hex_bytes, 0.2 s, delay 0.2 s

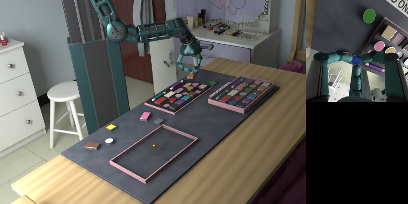R 118 668 1504, 1 100 1, -70 2 -71, 24, tips 0 -22 136, 17 10 136, -17 10 136. Base. Camera 730, -5 47 88, 100 10 0

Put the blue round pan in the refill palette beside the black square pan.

87FA797E37FB80379BF05800800800800800800800800800800800800
